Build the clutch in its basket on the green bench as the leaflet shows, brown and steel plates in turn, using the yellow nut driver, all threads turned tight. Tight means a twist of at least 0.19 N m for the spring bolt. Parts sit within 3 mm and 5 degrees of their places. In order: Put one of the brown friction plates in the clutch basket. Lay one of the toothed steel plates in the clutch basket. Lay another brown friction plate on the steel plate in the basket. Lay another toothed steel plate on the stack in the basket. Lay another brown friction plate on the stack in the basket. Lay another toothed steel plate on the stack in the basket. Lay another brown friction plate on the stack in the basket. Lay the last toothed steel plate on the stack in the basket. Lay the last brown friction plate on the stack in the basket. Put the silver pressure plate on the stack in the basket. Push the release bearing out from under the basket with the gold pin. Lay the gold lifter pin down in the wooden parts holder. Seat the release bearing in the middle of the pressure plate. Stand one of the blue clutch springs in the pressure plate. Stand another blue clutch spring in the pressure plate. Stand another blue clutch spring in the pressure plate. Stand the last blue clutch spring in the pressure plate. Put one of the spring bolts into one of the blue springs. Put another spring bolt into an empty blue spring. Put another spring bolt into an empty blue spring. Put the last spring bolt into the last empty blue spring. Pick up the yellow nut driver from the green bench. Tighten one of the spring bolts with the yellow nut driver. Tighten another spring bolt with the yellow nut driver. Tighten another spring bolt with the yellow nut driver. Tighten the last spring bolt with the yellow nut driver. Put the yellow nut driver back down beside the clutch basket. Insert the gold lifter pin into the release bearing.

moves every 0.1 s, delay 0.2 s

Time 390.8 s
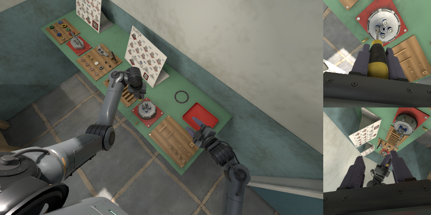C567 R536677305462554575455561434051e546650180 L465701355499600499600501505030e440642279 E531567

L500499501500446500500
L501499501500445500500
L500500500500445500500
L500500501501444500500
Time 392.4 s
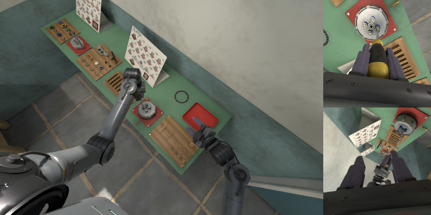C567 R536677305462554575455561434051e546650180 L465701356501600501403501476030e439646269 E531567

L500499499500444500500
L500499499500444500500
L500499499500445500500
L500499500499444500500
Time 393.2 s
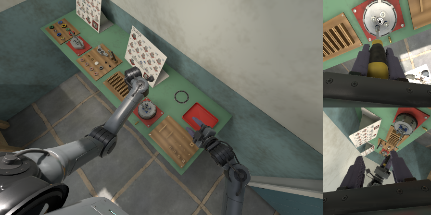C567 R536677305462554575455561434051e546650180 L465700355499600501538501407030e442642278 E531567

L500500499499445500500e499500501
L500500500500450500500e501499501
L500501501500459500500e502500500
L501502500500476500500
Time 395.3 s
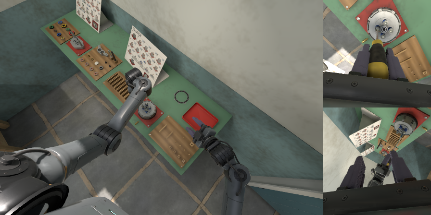C567 R536677305462554575455561434051e546650180 L465703355499600499599501489030e445642277 E531567

L499500500500549501500
L499500500500554501500
L499500501500555500500
L499500501500555500500
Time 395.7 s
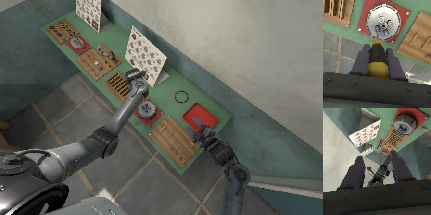C567 R536677305462554575455561434051e546650180 L465703355499600500570501428030e441644273 E531567

L499500501500554501500
L500500501500554501500
L499500501500554500500
L500500500500554500500
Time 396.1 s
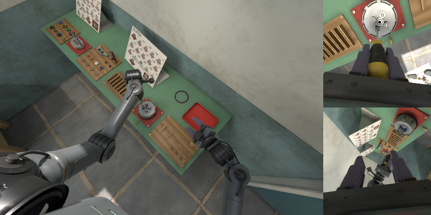C567 R536677305462554575455561434051e546650180 L465703355499600501494501400030e439646270 E531567

L501500500500554501500
L501500501500555500500
L500500501500554500500
L501500500500554500500
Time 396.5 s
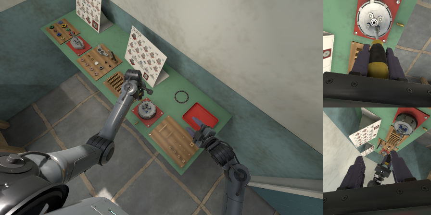C567 R536677305462554575455561434051e546650180 L465703356500600501422501438030e439647268 E531567

L500500500500554500500
L501500500500553500500
L501500500500551500500
L501500500500545500500
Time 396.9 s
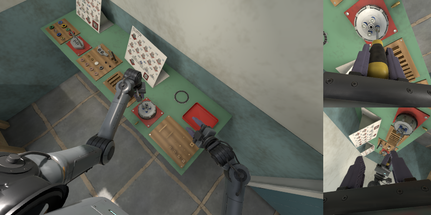C567 R536677305462554575455561434051e546650180 L465703356501600501401501515030e439646269 E531567

L501500500500537500500
L501500499500530500500
L500500499500525500500e500497507
L500500500500521500500
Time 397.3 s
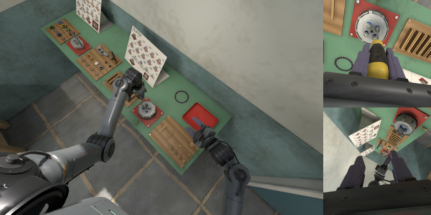C567 R536677305462554575455561434051e546650180 L466703355501600500425501567030e439646271 E531567

L500500500499517499500
L500500500500496500500
hold
hold
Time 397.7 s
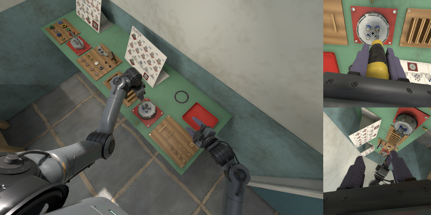C567 R536677305462554575455561434051e546650180 L465703355501600500435500576032e439645272 E531567

hold
L500499500500501500500
hold
L500499500500501500500
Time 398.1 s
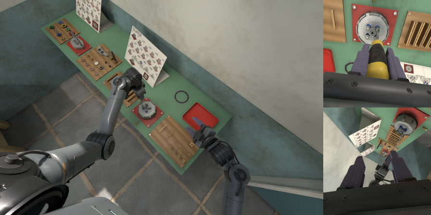C567 R536677305462554575455561434051e546650180 L465703355501600500434500575032e439645272 E531567

L500500500500502500500
L500500500500502500500
L500500500500502500500
hold
hold
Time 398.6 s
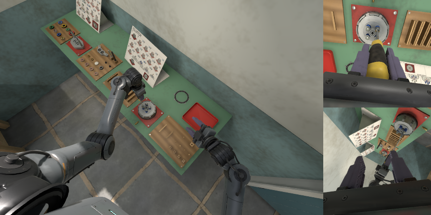C567 R536677305462554575455561434051e546650180 L465703355501600500435500576032e439645272 E531567

L500499500500502500500
L500499500500503500500
L500499500500503500500
hold
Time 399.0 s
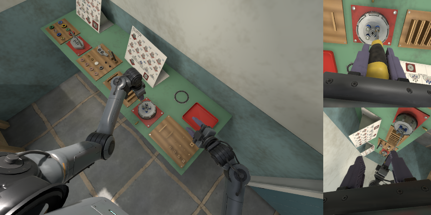C567 R536677305462554575455561434051e546650180 L465703355501600500437500578032e439645272 E531567

L500500501500501500500
hold
hold
L500500500501501500500
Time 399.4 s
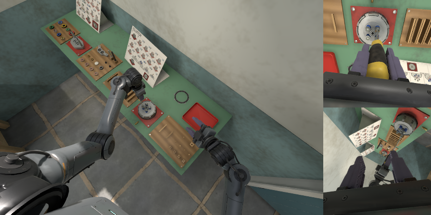C567 R536677305462554575455561434051e546650180 L465703355501600500439501579032e439645273 E531567

hold
L500499500500502500500
L500499500500504500500
hold
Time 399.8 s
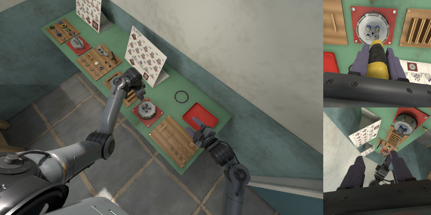C567 R536677305462554575455561434051e546650180 L465703355501600500439500579032e439645272 E531567

L500500500500505500500
hold
L500499500500505500500
L500499500500505500500
hold
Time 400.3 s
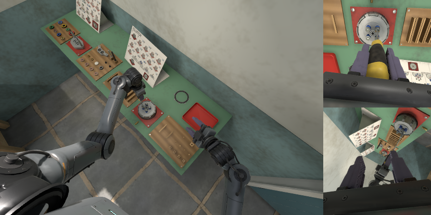C567 R536677305462554575455561434051e546650180 L465703355501600500441500580032e439645273 E531567

hold
L500498500500502500500
L500496500500500500500
L499493501500496500500
L499490501500490500500
